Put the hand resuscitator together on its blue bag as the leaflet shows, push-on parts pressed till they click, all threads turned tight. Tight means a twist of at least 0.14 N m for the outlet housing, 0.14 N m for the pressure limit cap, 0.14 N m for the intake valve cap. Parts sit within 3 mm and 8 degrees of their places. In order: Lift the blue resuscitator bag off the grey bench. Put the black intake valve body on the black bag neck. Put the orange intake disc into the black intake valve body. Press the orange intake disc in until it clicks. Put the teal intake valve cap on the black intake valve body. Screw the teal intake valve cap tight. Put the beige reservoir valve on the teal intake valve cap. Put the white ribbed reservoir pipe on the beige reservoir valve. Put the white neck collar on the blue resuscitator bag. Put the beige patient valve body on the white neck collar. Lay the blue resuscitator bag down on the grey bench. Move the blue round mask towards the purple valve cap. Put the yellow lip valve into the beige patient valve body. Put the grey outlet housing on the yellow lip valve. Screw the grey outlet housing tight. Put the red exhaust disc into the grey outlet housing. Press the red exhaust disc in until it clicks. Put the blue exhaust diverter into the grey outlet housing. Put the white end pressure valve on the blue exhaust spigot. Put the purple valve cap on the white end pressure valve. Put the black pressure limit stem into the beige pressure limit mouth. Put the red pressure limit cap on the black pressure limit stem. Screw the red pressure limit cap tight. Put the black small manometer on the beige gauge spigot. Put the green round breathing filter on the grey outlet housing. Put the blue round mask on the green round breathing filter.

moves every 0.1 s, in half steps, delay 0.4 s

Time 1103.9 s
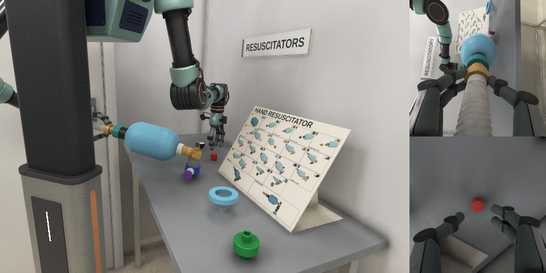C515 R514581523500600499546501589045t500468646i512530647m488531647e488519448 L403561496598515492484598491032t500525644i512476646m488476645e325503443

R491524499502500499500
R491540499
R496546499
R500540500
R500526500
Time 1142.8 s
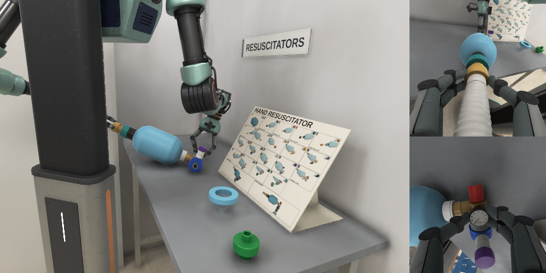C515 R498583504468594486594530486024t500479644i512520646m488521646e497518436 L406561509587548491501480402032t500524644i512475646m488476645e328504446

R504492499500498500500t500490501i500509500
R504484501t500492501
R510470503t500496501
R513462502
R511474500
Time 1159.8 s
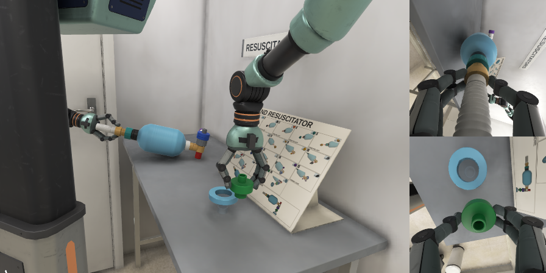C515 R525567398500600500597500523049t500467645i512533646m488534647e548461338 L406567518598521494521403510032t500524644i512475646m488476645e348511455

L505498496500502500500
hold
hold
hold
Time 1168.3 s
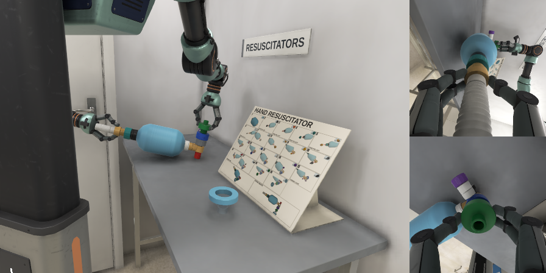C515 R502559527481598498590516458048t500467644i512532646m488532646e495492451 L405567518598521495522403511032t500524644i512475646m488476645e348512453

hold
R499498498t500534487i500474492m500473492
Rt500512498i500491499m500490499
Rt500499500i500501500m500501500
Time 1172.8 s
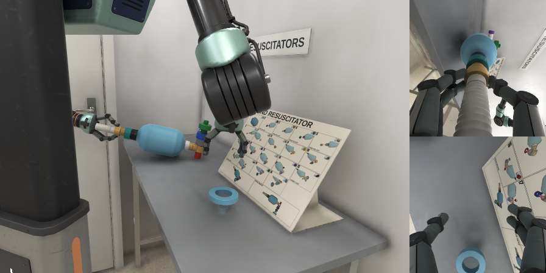C515 R518567449494596528599502516102t500440646i512559647m488559646e512507354 L405567517598521494522403511032t500524644i512475646m488476645e348512453

R496504442486492496500
R499502473493496498500
R499500492
hold
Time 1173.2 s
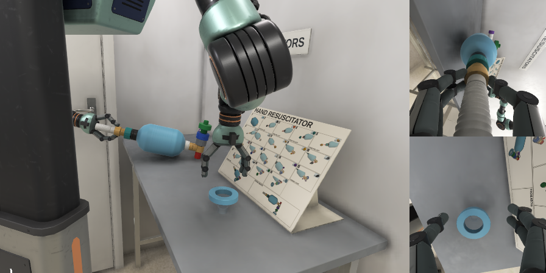C515 R517572423499600507597500524102t500440646i512559647m488559646e514497341 L405567517598521495522403511032t500524644i512475646m488476645e348512454

hold
hold
hold
R500500500
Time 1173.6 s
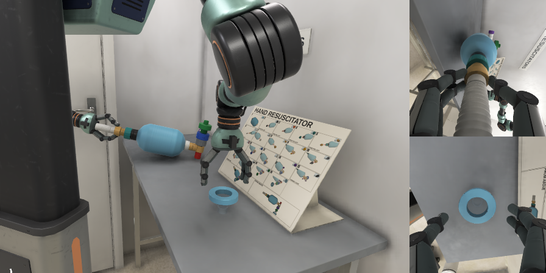C515 R516573415500600501596500528102t500440646i512559647m488559646e515494338 L405567517598521495522403511032t500524644i512475646m488476645e348512453

hold
hold
hold
R499510496
R496524495
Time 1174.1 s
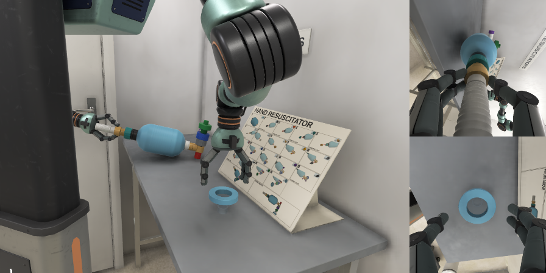C515 R516573415500600500596500528102t500440646i512559647m488559646e515494338 L405567517598521495522403511032t500524644i512475646m488476645e348512453

R496540495498500501500
R499546496
R499538498
R499526498
hold
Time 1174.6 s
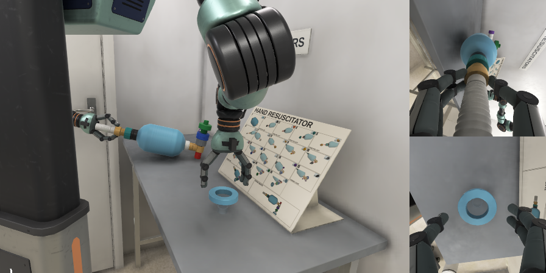C515 R516575415500600500596500528102t500440646i512559647m488559646e512495338 L405567517598521495522403511032t500524644i512475646m488476645e348512453

R499502498
hold
hold
Rt500509500i500491500m500491500
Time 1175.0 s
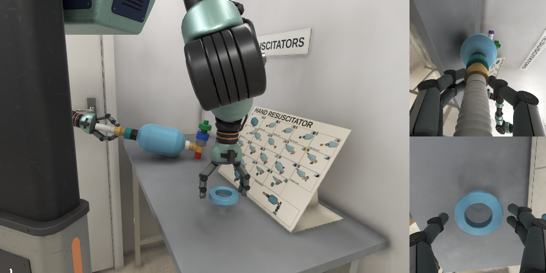C515 R516583415499600499596501528102t500440646i512559647m488559646e505500340 L405567517598521495522403511032t500524644i512475646m488476645e348512453

Rt500513500i500488500m500488500
Ri500488500m500488500
Ri500495500m500495500
Rt500503500i500495500m500495500
Rt500501500i500493500m500493500
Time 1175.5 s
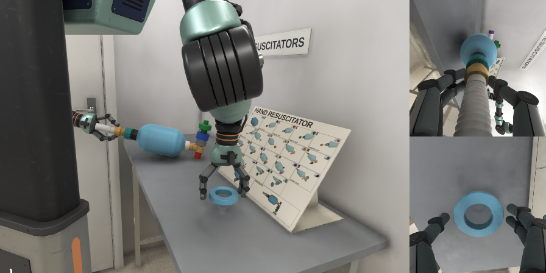C515 R516584415500600499596501528093t500444646i512555647m488555646e505500340 L405567517598521495522403511032t500524644i512475646m488476645e348512453

Rt500520499i500479499m500480499
Rt500538493i500468495m500468495
Rt500543490i500468494m500468494
Rt500540491i500467493m500467493
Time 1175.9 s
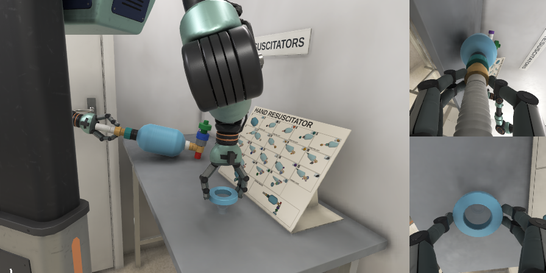C515 R516584415500600499596501528079t500451646i512547646m488547646e505500340 L405567517598521495522403511032t500524644i512475646m488476645e348512454

Rt500535493i500471495m500471495
Rt500528495i500477496m500477496
Rt500523497i500481497m500481497
R502488499t500518498i500484498m500484498
R504466501502502499500t500516499i500487499m500487499
R506444511502498499500t500514499i500488499m500488499
R505430526504494501500t500513500i500490499m500490499
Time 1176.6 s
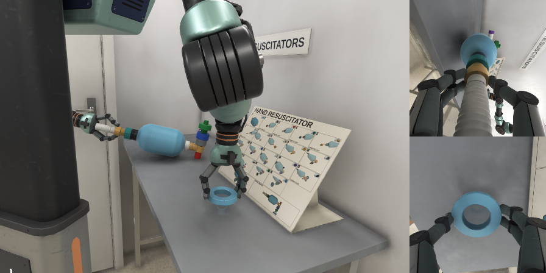C515 R516584415500600499596501528075t500452645i512543647m488543647e505500340 L405567517598521495522403511032t500524644i512475646m488476645e348512454

R507438555508488504500
R512460587512482504500t500513500
R511474617517476507500
R507480627520474508500
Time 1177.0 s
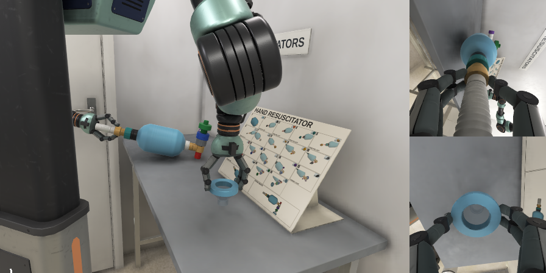C515 R516576417500600500596500528076t500450645i512543647m488543647e510497339 L405567517598521495522403511032t500524644i512475646m488476645e348512454

R502474631520472508500
R496468628522470507500
R491460624522468507500
R485454620522468507500
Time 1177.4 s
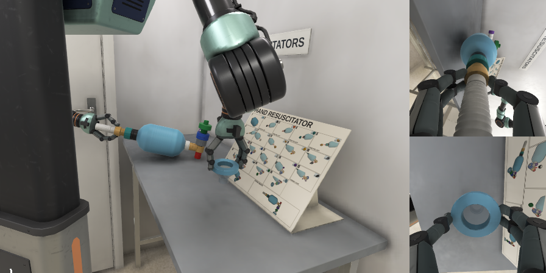C515 R518568435495599510591500541076t500450645i512543647m488543647e515503349 L405567517598521495522403511032t500524644i512475646m488476645e348512453

R482446617524468507500
R479442614523468505500
R482442612522466503500
R489448608519466500500
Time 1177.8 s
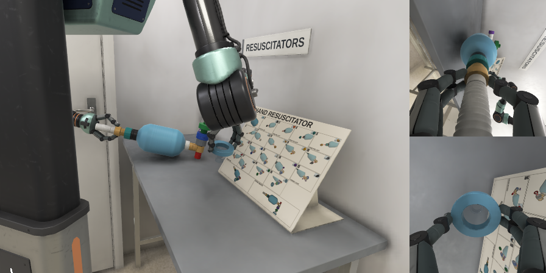C515 R517561463486597522580498560076t500450645i512543647m488543647e510514369 L405567518598521495522403511032t500524644i512475646m488476645e348512453

R509460609511464496500
R531480612500462489500
R543490610492460484500
R543486604488454483500
